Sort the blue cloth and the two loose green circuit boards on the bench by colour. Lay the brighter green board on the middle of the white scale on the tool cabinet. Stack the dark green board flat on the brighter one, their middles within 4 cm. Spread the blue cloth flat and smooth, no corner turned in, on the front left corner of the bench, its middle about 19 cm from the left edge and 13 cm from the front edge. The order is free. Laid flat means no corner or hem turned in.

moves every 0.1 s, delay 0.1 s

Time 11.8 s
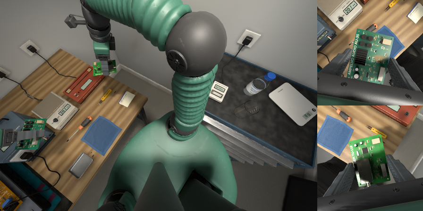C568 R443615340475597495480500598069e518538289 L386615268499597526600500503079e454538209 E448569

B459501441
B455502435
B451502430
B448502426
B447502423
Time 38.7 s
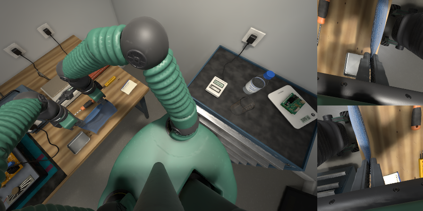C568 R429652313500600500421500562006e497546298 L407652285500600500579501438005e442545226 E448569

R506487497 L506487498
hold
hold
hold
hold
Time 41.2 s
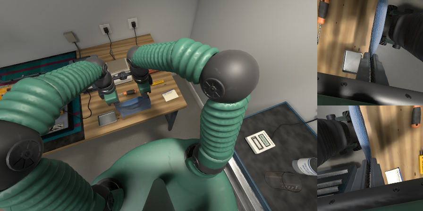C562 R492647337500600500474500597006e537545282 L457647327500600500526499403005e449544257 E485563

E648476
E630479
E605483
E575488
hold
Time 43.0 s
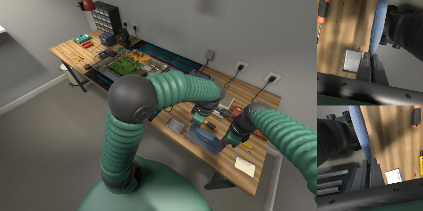C554 R577650301499600500561500579006e560548233 L549650323500600500439499421005e487547288 E538554

B501526500
B501530500
B500535500
B500539500
B501543499
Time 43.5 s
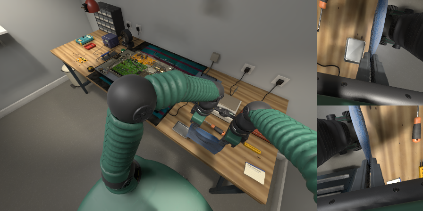C554 R577650301500600500561500579006e560548233 L549650323500600499439499421005e487547288 E538554

B501547499
B501551500
B501555500
B502558500
B501561500
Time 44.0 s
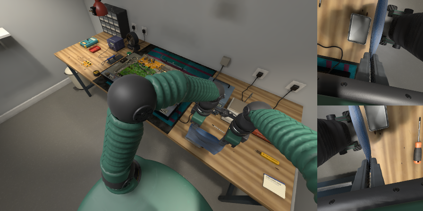C554 R577650301500600500561500579006e560548233 L549650323500600500439499421005e487547288 E538554

B501564500
B501566499
B502568499
B502570500
B501571500
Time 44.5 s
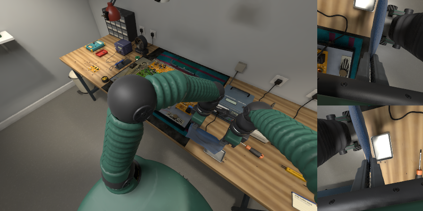C554 R577650301500600500561500579006e561548233 L549650323500600500439500421005e488547288 E538554

B501572500
B502573500
B502573499
B501573499
B501572500
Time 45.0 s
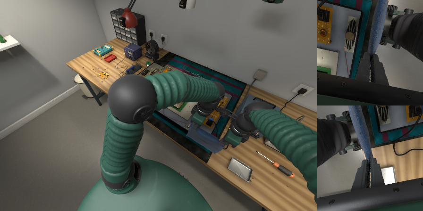C554 R578650301500600500561500579006e561548232 L549650323500600499439500421005e488547287 E538554

B502571500
B502570500
B501569499
B501568499
B501565500
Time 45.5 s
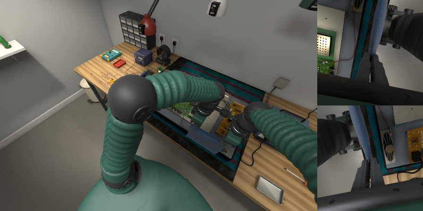C554 R578650300500600500561500579006e561548232 L549650322500600499439499421005e488547287 E538554

B501562500
B501560500
B502557500
B501553500
R501499498 B501549500
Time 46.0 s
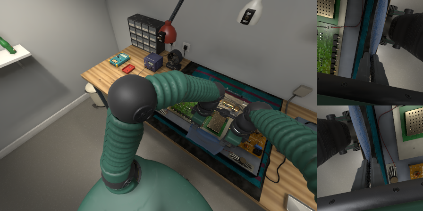C554 R578650300500600500561500579006e562548232 L550650322500600499439500421005e489547287 E538554

B501545499
B501541499
B501537500
B501533500
B500528500
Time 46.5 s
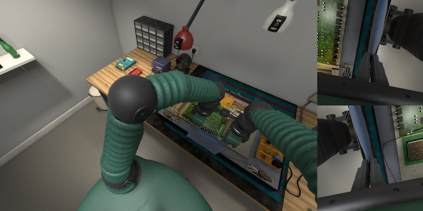C554 R578650300500600500561500579006e562548231 L550650322500600499439499421005e489547287 E538554

B500523500
B500518500
B500513500
B500508500
hold
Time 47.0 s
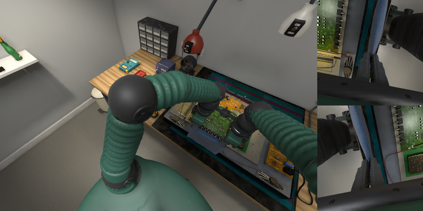C554 R578650300500600500561500579006e562548231 L550650322500600499439499421005e490547286 E538554

B501503500
B501507500
B500513500
B500518500
B500523499
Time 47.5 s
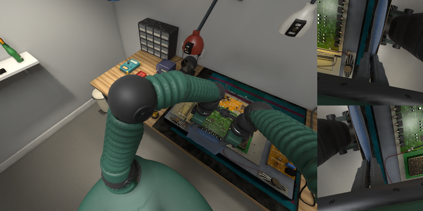C554 R577650301499600500561500579006e559548233 L549650323499600500439499421005e487547288 E538554

B501528499
B501533500
B501537500
B501541499
B501545499
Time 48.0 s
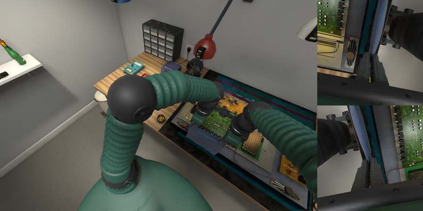C554 R577650301500600500561500579006e560548233 L549650323500600499439499421005e487547288 E538554

B501549500
B501553500
B501557499
B501560499
B501562500
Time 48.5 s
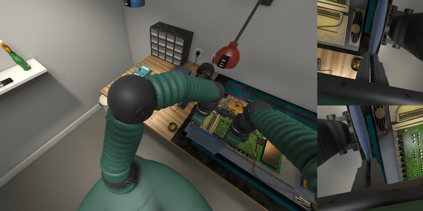C554 R577650301500600500561500579006e560548233 L549650323500600500439499421005e487547288 E538554

B501565500
B501567499
B502569499
B502571499
B501572499
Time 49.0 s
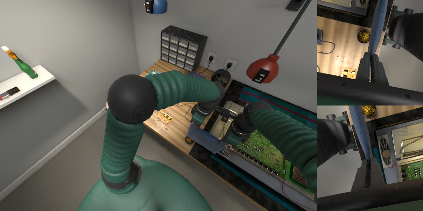C554 R577650301500600500561500579006e561548232 L549650323500600500439499421005e488547288 E538554

B501572499
B502573499
B502573499
B501573500
B501572500
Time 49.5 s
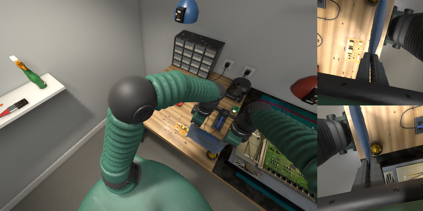C554 R578650300500600500561500579006e561548232 L549650323500600499439500421005e488547287 E538554

B502571499
B502569499
B501568499
B501566499
B501563500
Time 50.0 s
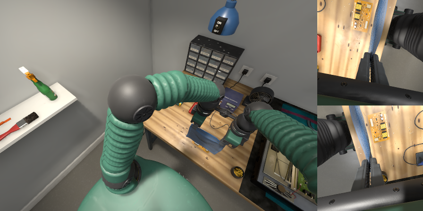C554 R578650300500600500561500579006e561548232 L549650322500600499439499421005e489547287 E538554

B501560500
B501557499
B501554499
B501550500
B501546500
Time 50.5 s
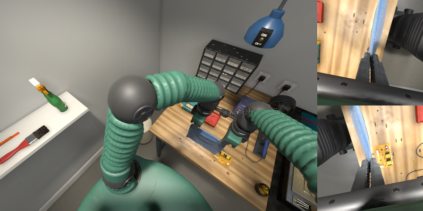C554 R578650300500600500561500579006e562548231 L550650322500600499439499421005e489547287 E538554

B501542499
B501538499
B501534500
B501529500
B501524500
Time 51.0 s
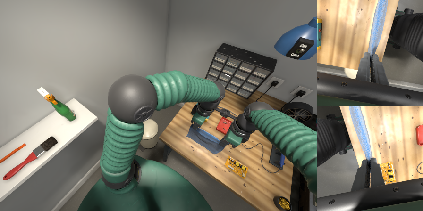C554 R578650300500600500561500579006e562548231 L550650322500600499439499421005e489547287 E538554

B500519500
B500514500
B500508500
hold
hold
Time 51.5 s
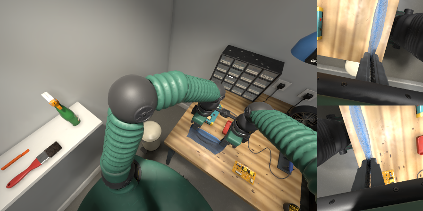C554 R578650300500600500561500579006e563548231 L550650322500600499439499421005e490547286 E538554

hold
hold
hold
hold
hold
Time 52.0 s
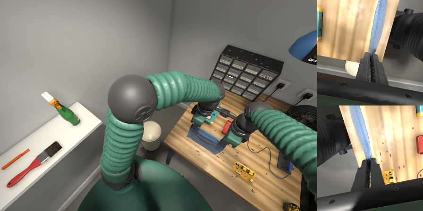C554 R578650300500600500561500579006e561548232 L549650323500600499439499421005e488547287 E538554

hold
R505503507 L505503507
R511508517 L511508516
R518513528 L518514527
R522517535 L522517535
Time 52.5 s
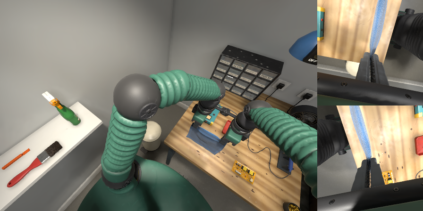C554 R580651304500600499561501579006e564550236 L552651326500600499439499421005e492549291 E538554

R523519538 L524519539
R524519539501499499500 L524519539501499499500
R523518539 L523519538
R522519537 L522520536
R516525527 L516525526
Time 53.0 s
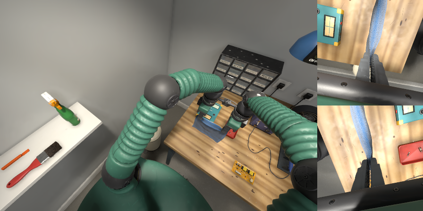C554 R592662323499600499561501579006e574565253 L564662345499600499439499421005e504563305 E538554

R508530514 L508529514
R496529498 L496529497
R488527484 L487527483
R483524476 L482524476
R481522474 L481522474
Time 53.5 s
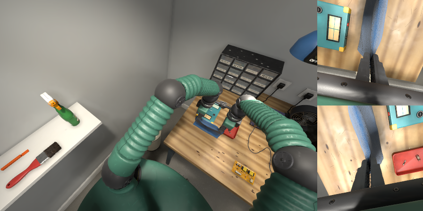C554 R594677328500600499561500580006e577574259 L566677349500600499439499421005e509571310 E538554

R480522474 L481522474
R480522474 L481522474500500500500
R480522474 L480522474
R481522474 L480522474
R481523475 L481522475
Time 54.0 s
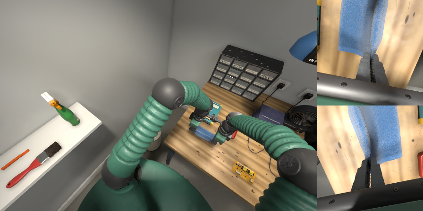C554 R584690315500600500561500579006e575569257 L556690336500600500439500421005e507567307 E538554

R483523477 L483523477
R487522483 L487522483
R493521489 L492521489
R497520496 L497520496
R499517499 L500517499
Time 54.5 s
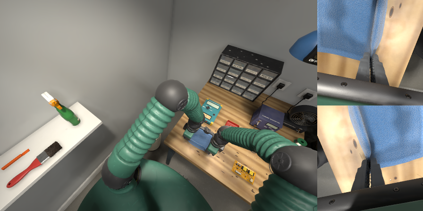C554 R577702305500600500561500579006e573571260 L549702327500600500439500420005e511569307 E538554

R500510499 L500510500
R499504498501500500510 L498504498500500500510
R498501497501500500503 L496502496500500500504
R497500496500500500507 L496502496500500500509
R496500494 L496500495
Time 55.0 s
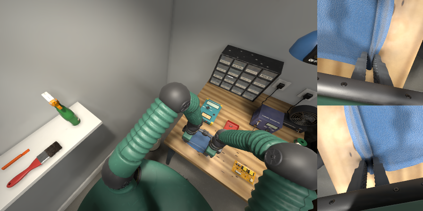C554 R577708305500600501561500579013e574574262 L548708326500600500439500421010e513572308 E538554

R494500493500500500521 L494501492500500500521
R494500492 L493500491
R494500491500500500513 L494500492500500500513
R493500491 L493500491
R493500492 L494500492
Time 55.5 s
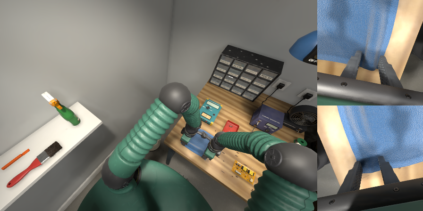C554 R574708302500600501561500579043e572572262 L546708323501600500439500421044e513570307 E538554

R495500493 L495500493
R496500495 L496500495
hold
hold
hold
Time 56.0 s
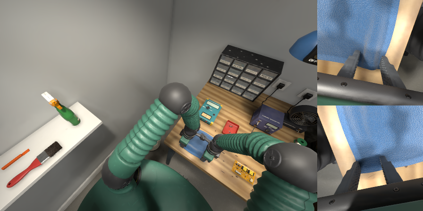C554 R572708299500600501561499579043e571571261 L544708321501600500439501421044e513569305 E538554

R499491499 L498491499
R499480498 L498481499
R500468497 L497468499
R501460493499499500536 L495460499500500500536
R504456487 L487456500
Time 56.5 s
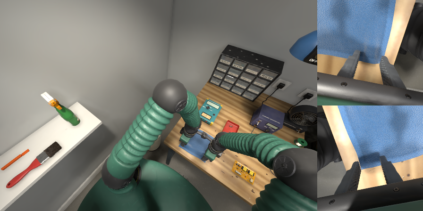C554 R572699298500600500561500580044e570566256 L543699320501600500439500421045e508564303 E538554

R507456481 L480457501500500501500
R509460474 L472459501
R511463469 L468463501
R511466468 L467466502
R511470470 L469470501
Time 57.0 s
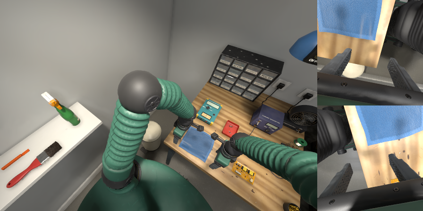C554 R577678286500600500560500580080e567552238 L531678321500600500439500421080e491550294 E538554

R509476475 L474476501499499501500
R507482482 L481482501
R504490490 L490490501
hold
hold
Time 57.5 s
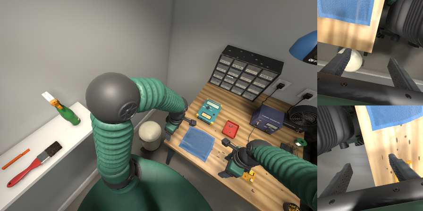C554 R581669277500600500560500580080e561546225 L521669322500600500440499420080e481545286 E538554

hold
hold
hold
hold
L500498499
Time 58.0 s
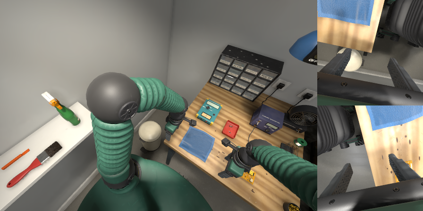C554 R581669277500600499560500580080e561546225 L521669322499600499440499420080e480545286 E538554

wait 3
L506506499500500500494
L513515498500499500500
L521524498500498500494
L526530498501498499500
L530534497501498499494
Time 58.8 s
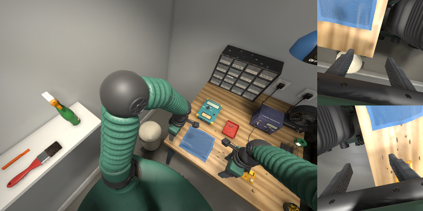C554 R581669277500600500560500580080e561546225 L527675322499600499441499419068e486548292 E538554

L531535496501498499500
L529535496501498499494
L523535497e535525511
L514534498500499499494
L506530499
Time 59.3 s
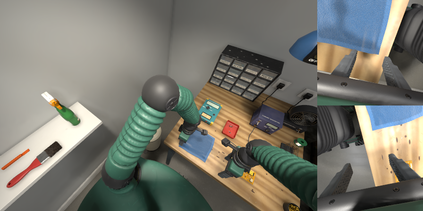C554 R581669277500600500560500580080e561546225 L541694320499600500444500417057e504560301 E538554

L501523500501499499494
L500516500
L500511500
L499509500
L499505499
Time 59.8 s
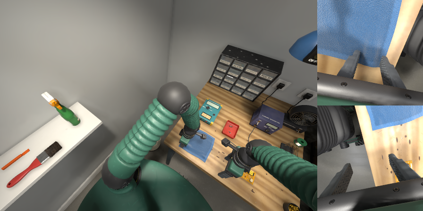C554 R581669277500600500560500580080e561546225 L543706321500600500445500417045e512568304 E538554

hold
L499499499
L498500498500500500507
L498500497
L498499496500500500511
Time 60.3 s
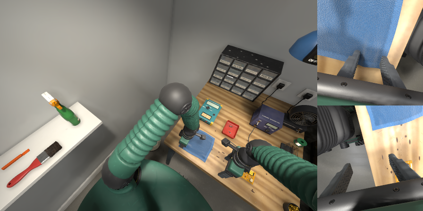C554 R581669277500600500560500580080e561546225 L543708320500600501445501417045e513569305 E538554

L498499496
L497499497
hold
hold
L499500499
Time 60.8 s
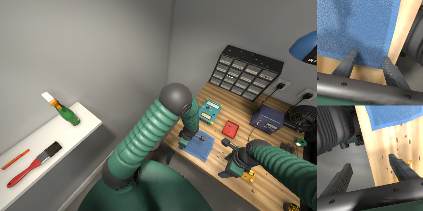C554 R581669277500600499560500580080e561546225 L542708319500600501445501417055e513568304 E538554

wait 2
L499488499
L498475499
L495461500500501500500
L489452501499501500524
L480449503499502501500
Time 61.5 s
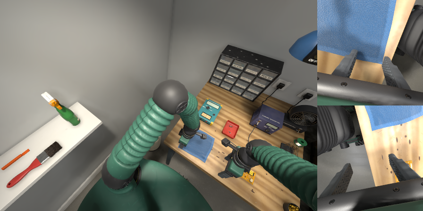C554 R580669277500600499560501580080e561546225 L541699319500600501444501417056e507562301 E538554

L471451504499502501500
L465456505499502501500
L464461505499503501500
L469468504
L477476503499502501500
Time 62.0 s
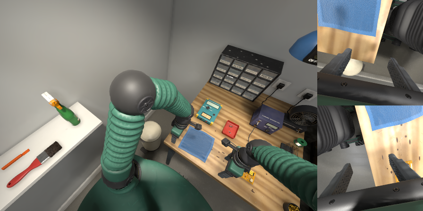C554 R581669277500600499560501580080e561546225 L527675321500600500441500419080e486548291 E538554

L487487501
L496495500
hold
hold
hold
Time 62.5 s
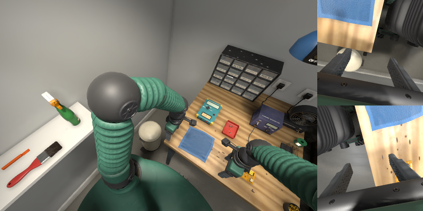C554 R581669277500600499560501580080e561546225 L521669322499600499440498420080e481545287 E538554

hold
hold
hold
hold
hold
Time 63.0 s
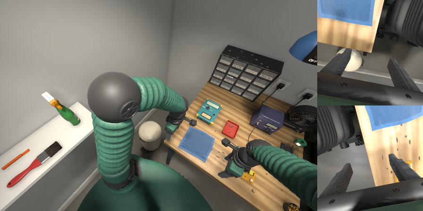C554 R581669277500600499560500580080e561546225 L521669322499600499440498420080e481545287 E538554

hold
hold
hold
hold
hold
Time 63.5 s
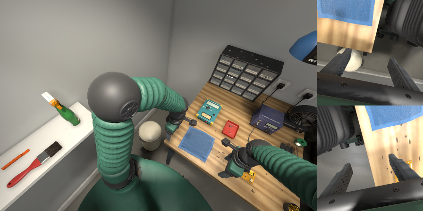C554 R581669277500600499560500580080e561546225 L521669322499600499440498420080e481545287 E538554

done
